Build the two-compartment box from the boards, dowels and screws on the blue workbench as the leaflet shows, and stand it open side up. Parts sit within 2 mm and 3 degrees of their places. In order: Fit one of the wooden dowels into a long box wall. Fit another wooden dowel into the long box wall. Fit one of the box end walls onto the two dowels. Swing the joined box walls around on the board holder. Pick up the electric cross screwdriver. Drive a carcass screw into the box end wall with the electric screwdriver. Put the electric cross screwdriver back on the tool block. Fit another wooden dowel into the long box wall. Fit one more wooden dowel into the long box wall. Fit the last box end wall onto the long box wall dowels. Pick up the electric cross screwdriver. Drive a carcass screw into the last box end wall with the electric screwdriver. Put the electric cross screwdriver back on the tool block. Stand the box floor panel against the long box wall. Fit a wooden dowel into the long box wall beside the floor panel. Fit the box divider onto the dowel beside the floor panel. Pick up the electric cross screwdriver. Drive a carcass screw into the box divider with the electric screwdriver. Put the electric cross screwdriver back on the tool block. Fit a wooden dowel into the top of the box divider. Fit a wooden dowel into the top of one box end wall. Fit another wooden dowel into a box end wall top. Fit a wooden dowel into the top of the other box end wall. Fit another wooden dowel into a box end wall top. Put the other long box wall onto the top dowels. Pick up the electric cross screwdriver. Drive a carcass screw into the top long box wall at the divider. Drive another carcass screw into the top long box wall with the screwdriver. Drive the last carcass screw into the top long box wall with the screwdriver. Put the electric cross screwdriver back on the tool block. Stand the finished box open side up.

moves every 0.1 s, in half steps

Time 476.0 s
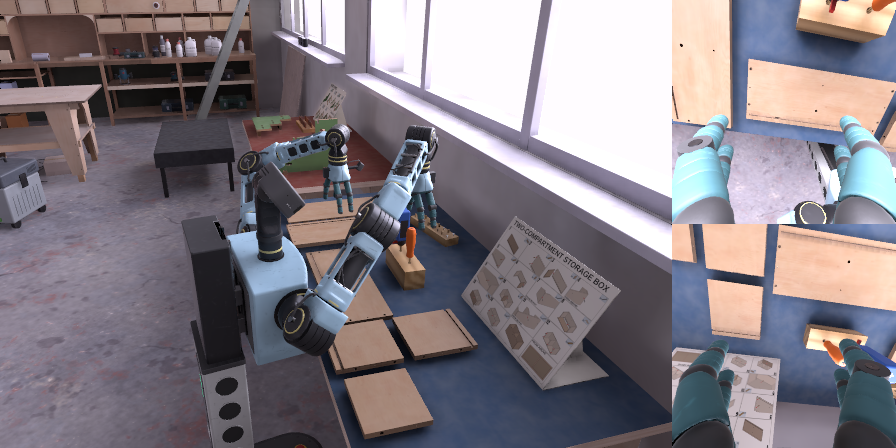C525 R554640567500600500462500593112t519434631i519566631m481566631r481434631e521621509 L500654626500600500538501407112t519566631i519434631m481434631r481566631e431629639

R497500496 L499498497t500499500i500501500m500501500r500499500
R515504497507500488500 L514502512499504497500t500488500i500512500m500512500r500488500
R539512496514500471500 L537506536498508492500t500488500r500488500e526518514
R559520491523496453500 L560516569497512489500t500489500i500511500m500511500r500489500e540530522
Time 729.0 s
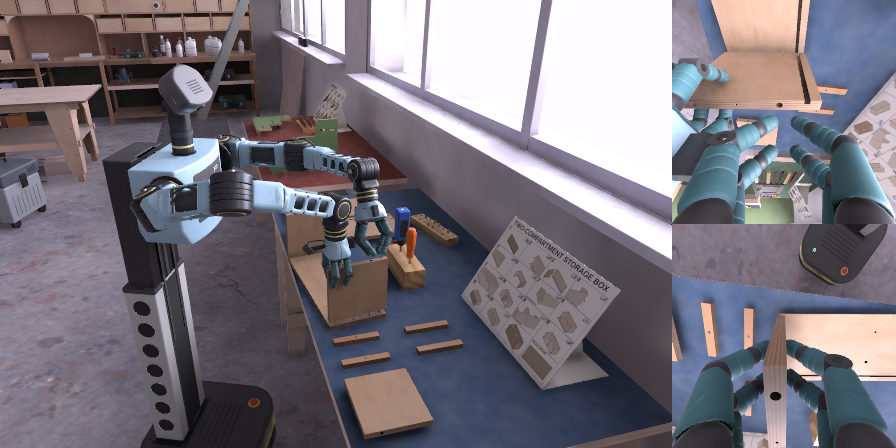C525 R499678543502600500463501593007t519483629i519506630m481506630r481483630e442595499 L525657548515591461594500535012t518515631i519486631m481486631r481514631e468615629

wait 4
Rt500538476m500455430
hold
L501500503
hold
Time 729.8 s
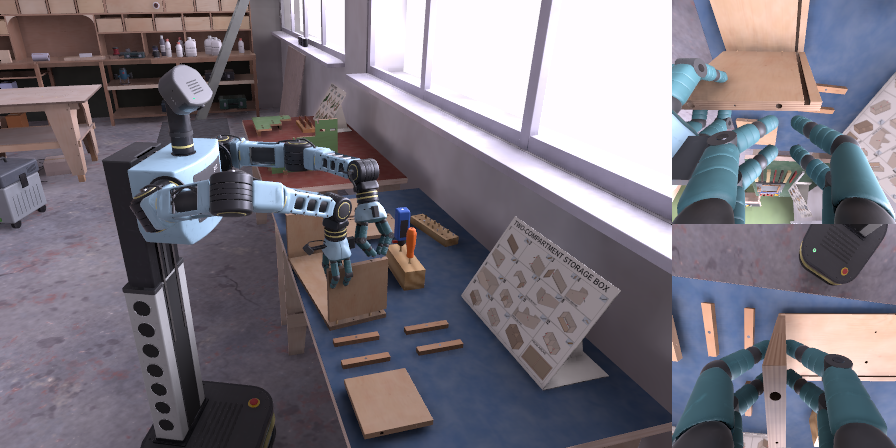C525 R499678543502600500463501593007t519483629i519506630m481506630r481483630e442596499 L525658548515590460594500535012t518515631i519486631m481486631r481514631e468615629

hold
hold
L498508504
L498514504
L498520504
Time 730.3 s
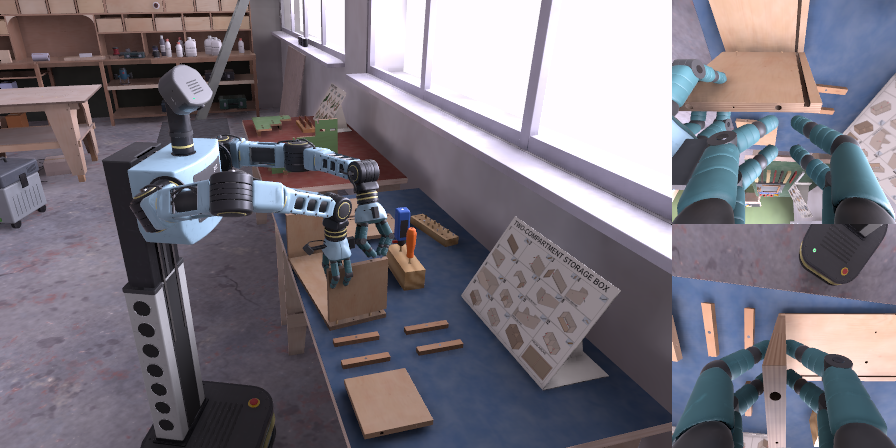C525 R499678543502600500463501593007t519483629i519506630m481506630r481483630e442596499 L525658548515590460594500535012t518515631i519486631m481486631r481514631e468616629

L499522502
L499522502
L499522502
R497512501 L499520502
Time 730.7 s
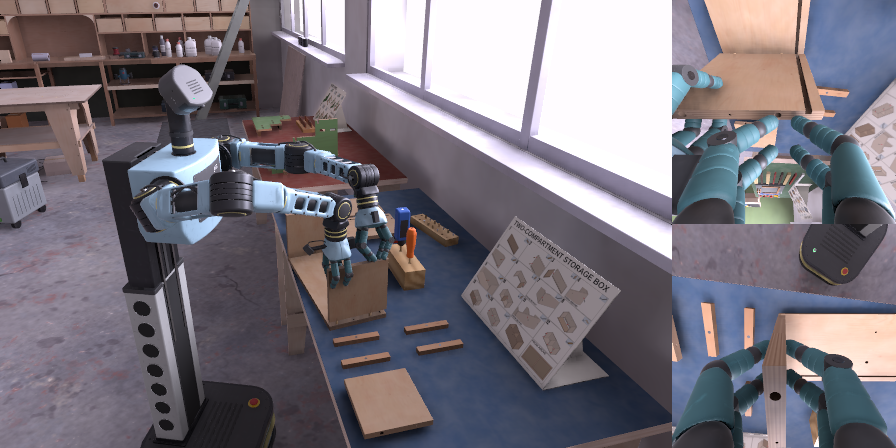C525 R499678543502600500463501593007t519483629i519506630m481506630r481483630e442596499 L526662548516590460594499535012t518515631i519486631m481486631r481514631e468617629

R497516501 L497524501t500499500
R497520501 L497526501
R497522501 L497528501
R497524501 L499532502i500499501
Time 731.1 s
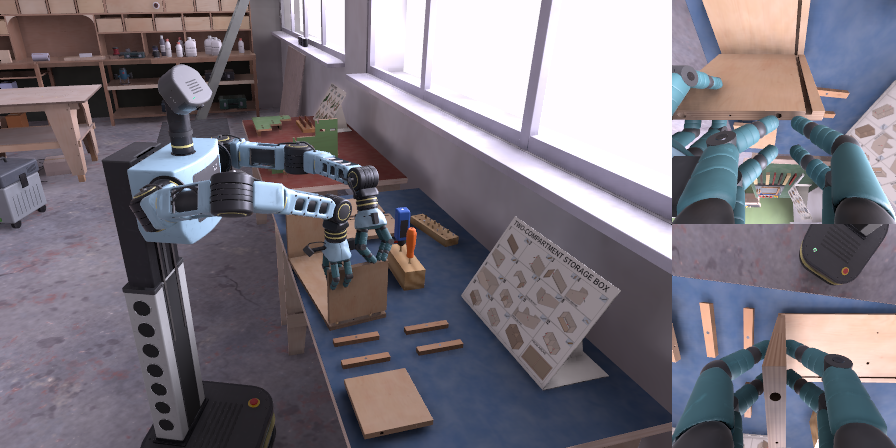C525 R499679543502600500463501593007t519483629i519506630m481506630r481482630e442596499 L525663548516590460594499535012t518515631i519487630m481486631r481514631e468618629

R497528501 L500534500
R497530501 L500536500t501498500i500501500m500503499r500497499
R498532499t500540470i500452438m500453439 L500538500t501492497i500511496m500512495r500487495
R498532499 Lt501485494i500520491m500521490r500478490
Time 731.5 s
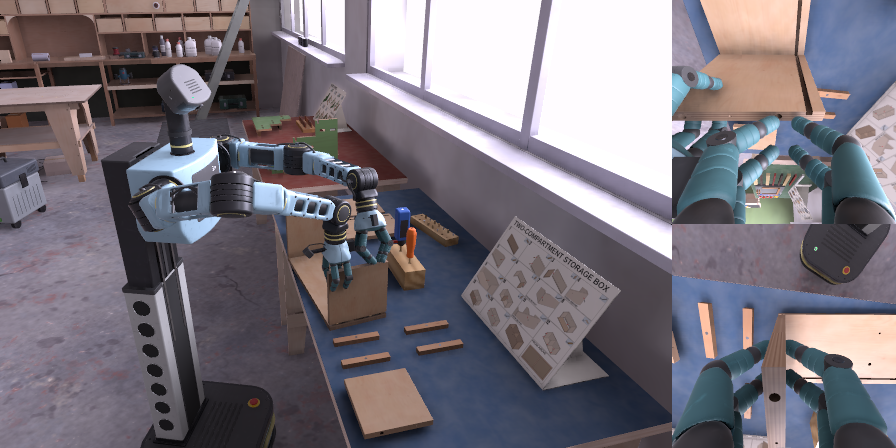C525 R499680544503600500463501593007t519483629i519506630m481506630r481482630e443597500 L525664548516590460594499535011t518515630i519488630m481489630r481511630e468619629

R498530499502498501500 Lt501481491i500527485m500525485r500474485
R498528499 Lt501487494i500523488m500520489r500481488
Lt500495499i500513495m500513494r500488493
L512526507t500499501i500507499m500508497r500493497
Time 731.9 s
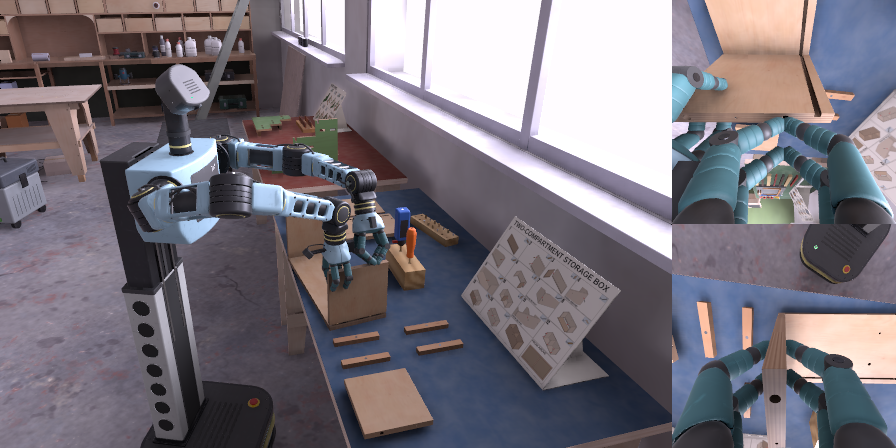C525 R499681544503600500463501593007t519483628i519506630m481506630r481482630e443598500 L524665547515590460594500535000t518505627i519494626m481494628r481505628e468619629

Lt500501502i500504501m500504499r500497499
Lt500503502i500501502m500501500r500499500
Lt500505502i500499502m500499500r500501500
Lt500506503i500498503m500498501r500502501
Li500497503m500498501r500502501
Lt500507504i500496504m500498501r500503501
Li500495504m500497501
Lt500508504r500503501
R500532500 L511530506
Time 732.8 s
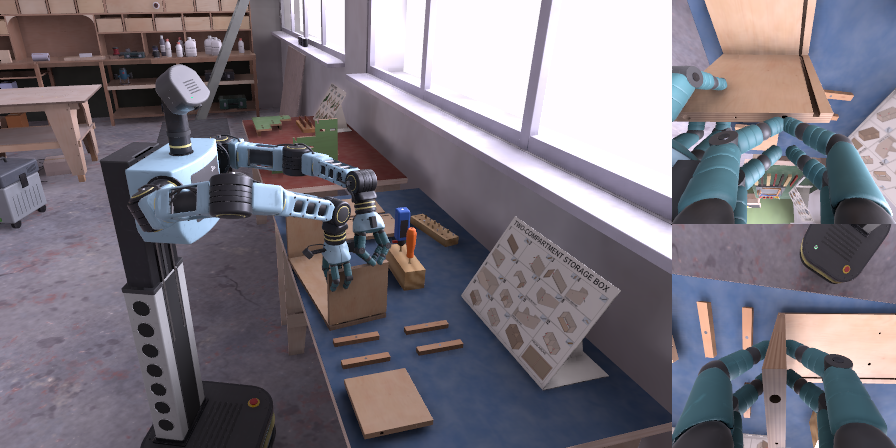C525 R499681544503600500463501593007t519483628i519506630m481506630r481482630e443598500 L524665548515590460594500535000t518504627i519494626m481490630r481510630e468619629

R500534500 L511534506i500495504
R500536500 L511536506m500499500
R500536500 L511538506i500494504r500501500
R503538499 L511540506
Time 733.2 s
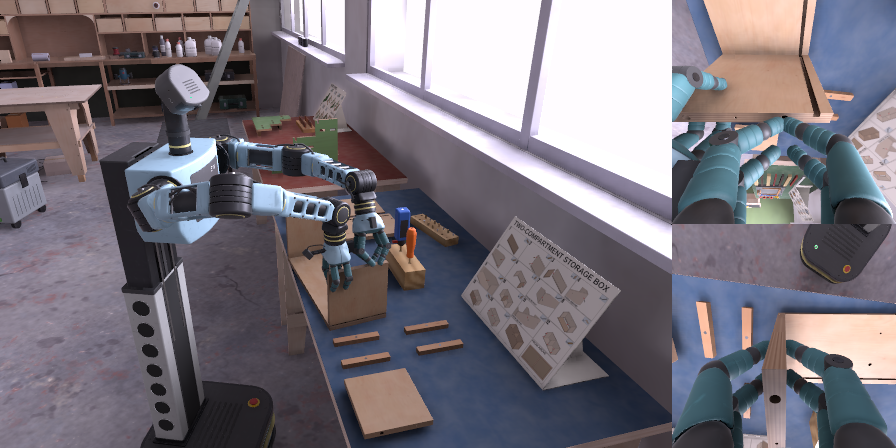C525 R499681544503600500463501593007t519483628i519506630m481506630r481482630e443598500 L524666548516590460594499535000t518505627i519494626m481489630r481512630e468620629

R503540499 Lm500499500
R503540499
R503540499
hold
L513536505
Rt500539473i500452439
hold
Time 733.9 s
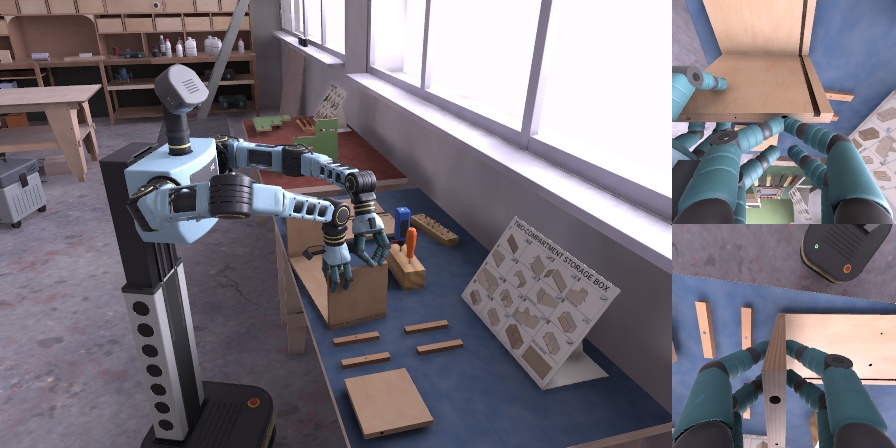C525 R499682544504600500463501593007t519483628i519506630m481505630r481482630e443598500 L524666548516590460594499535000t518505627i519494626m481488630r481512630e468620628

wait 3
R504540500 L513538505
R504542500 L513542505
R503544499 L513544505
R503544499 L513544505
L513544505
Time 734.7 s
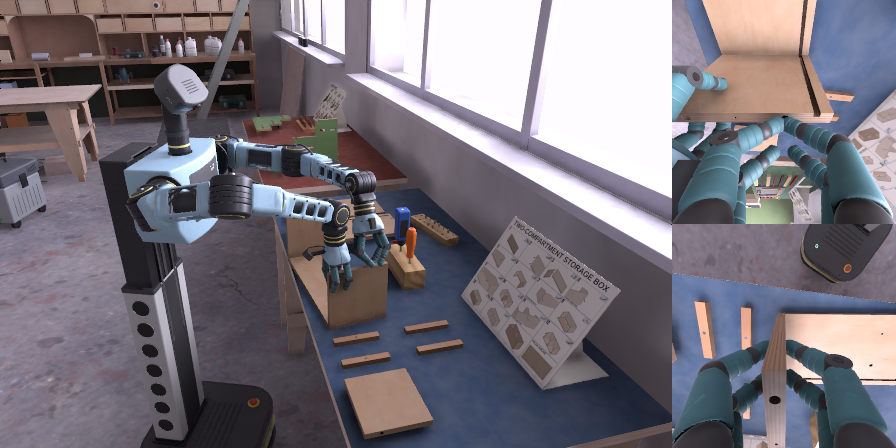C525 R499682544504600500463501593007t519483628i519506630m481505630r481482630e444599500 L524666548516590460594499535000t518505627i519494626m481488630r481512630e468620628

hold
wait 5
R503530499501500503500 L513526505
R500520500500500500500 L513510505
R500510500 L513494505
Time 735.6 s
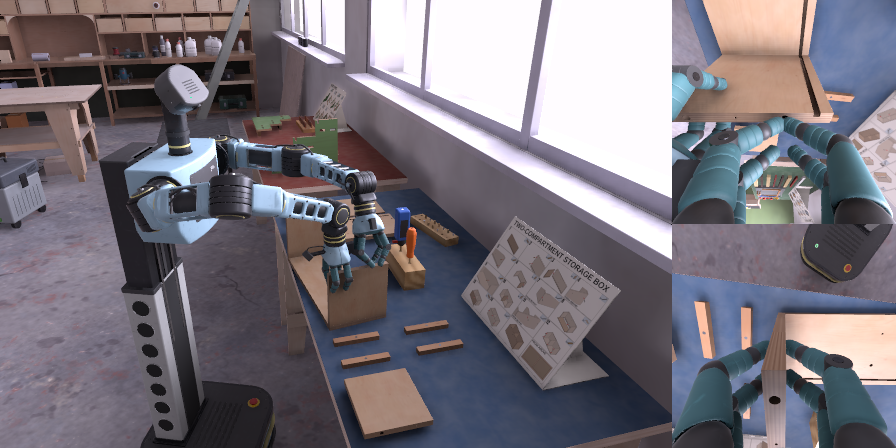C525 R499682544504600500463502593007t519483628i519506630m481505630r481482630e443598500 L524666548515591460594499535000t518505627i519493627m481488630r481512630e468620628

R499500502 L509478509
R498500504501498498500 L497464521
L485450535
R495500504 L477446551t500502501i500498501m500498501r500502501
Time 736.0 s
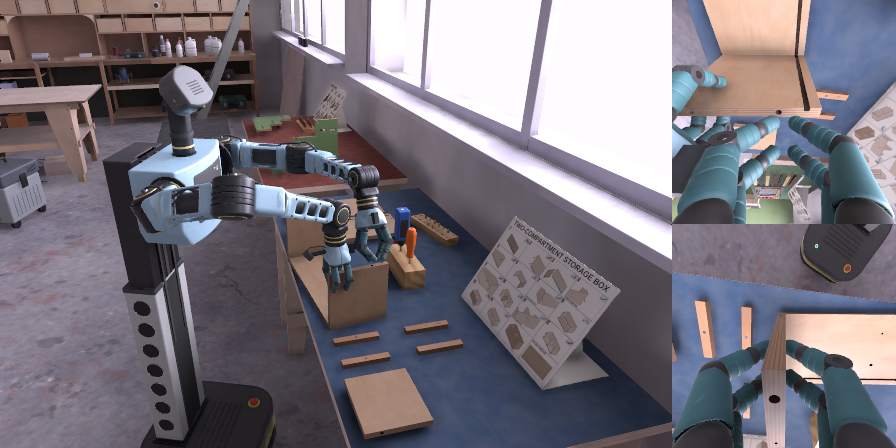C525 R499682544504600500462501593007t519483628i519506630m481505630r481482630e442597499 L525662550515591460594499535008t518512631i519488630m481488630r481512630e469617633

L473448558t500502500
L475458555
L479468543r500501500
L486480526
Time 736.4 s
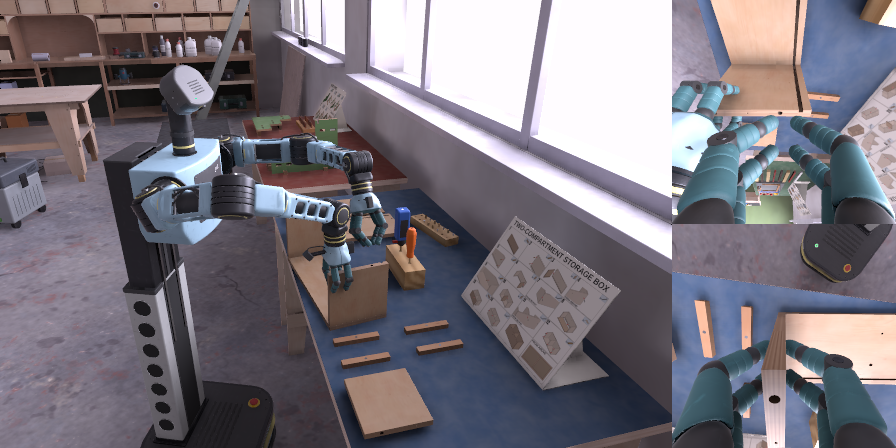C525 R499682544504600500462501593007t519483628i519506630m481505630r481482630e442597499 L522655558516590460594499535012t518514631i519486631m481486631r481514631e471614644

L492490514
R496500503
hold
hold
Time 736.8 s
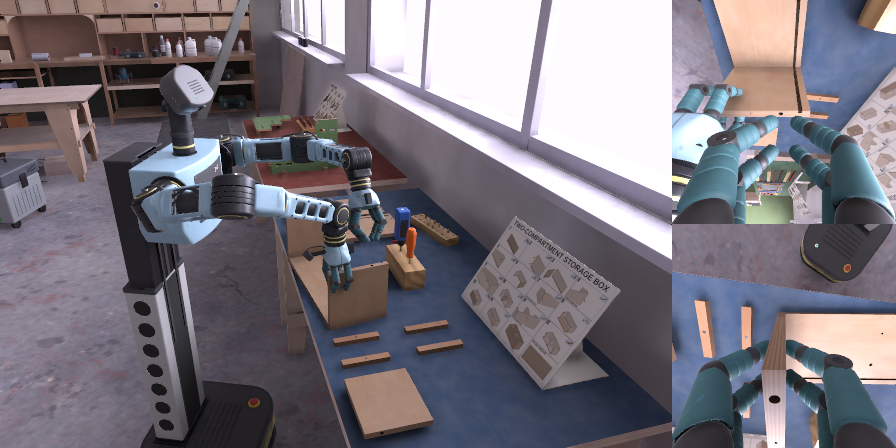C525 R499682544504600500462501593007t519483628i519506630m481505630r481482630e442597499 L521653560515590460594500535012t518514631i519486631m481486631r481514631e471614646

hold
hold
L494502503
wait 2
L496500503
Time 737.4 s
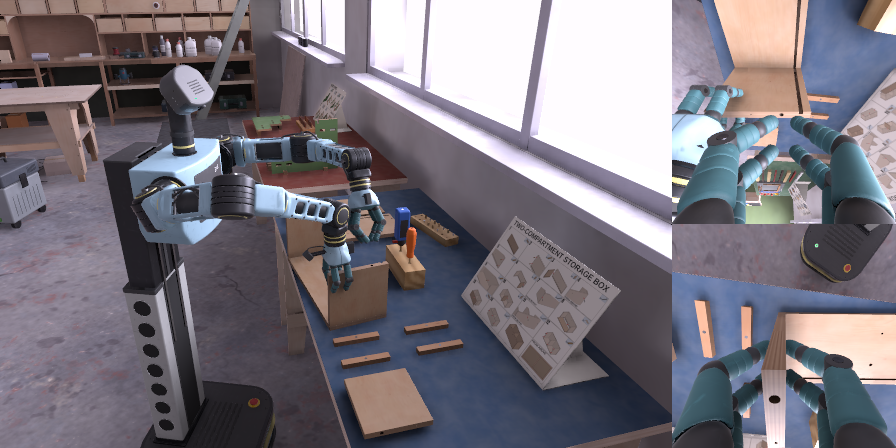C525 R499682544504600500462501593007t519483628i519506630m481505630r481482630e442597499 L521654560515590460594500535012t518514631i519486631m481486631r481514631e471614646

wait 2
R496500503500500500500t500523489i500466475m500467475r500535479 L482498529504492502500t500512500i500487500m500488500r500512500
R497498501t500499500i500499500m500499500r500499500 L466496559508486507500t500522500i500478500m500478500r500522500
Rt500498500i500502500m500502500r500498500 L447492597512476511500i500480500m500480500
R499492502498500499500t500497500i500504500m500504500r500497500 L435492619515472515500
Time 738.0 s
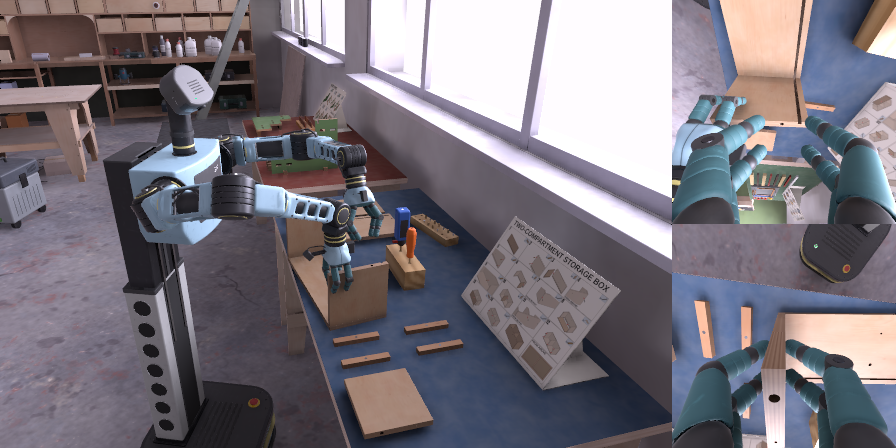C525 R499682544504600501463501593012t519480628i519508631m481507631r481479630e442597499 L517653567516592464591500541047t518532631i519469631m481470631r481531631e471613654

R497464501t500493501i500514500m500513500r500494500 L428492632516468516500
R494430499t500490502i500519500m500520500r500493500 L425492637518468517500
R479402480500492500500t500492502i500514500m500515500r500495500 L424492639520466518500
R460394456500484500500t500499501m500508500r500499500 L424492639522466519500
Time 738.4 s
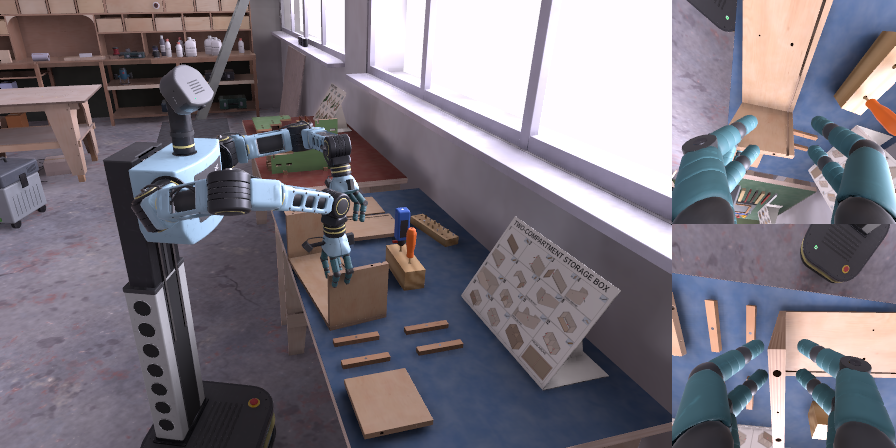C525 R499673543504600500462502592037t519471630i519524631m481524631r481473631e439593497 L506652589514596475582503557055t518536631i519464631m481464631r481536631e467611672

R436412422499472502500t500503500 L423490638522466519500
R414436394498464504500t500503500 L424490636522466519500
R402456378498458504500 L425492634520466518500
R397464371498456504500e381536396 L429492630520468518500
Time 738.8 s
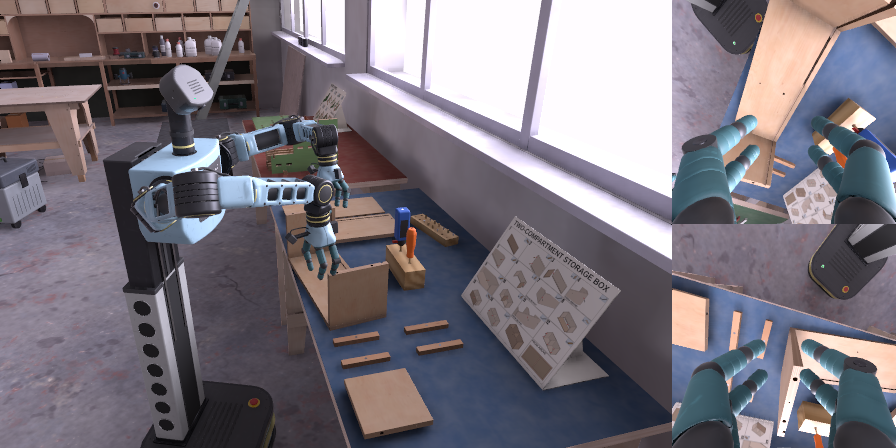C525 R487660528504600501446502584036t519474630i519526631m481525631r481473631e424590483 L494650612510599487569503572056t518536631i519464631m481464631r481536631e458610688

R395468370497456505500 L435492619518472517500
R395468370497456505500e374574418 L444494604516474516500
R397468371497456505500 L456494581514480512500
R399470372497456505500 L467496560510486510500
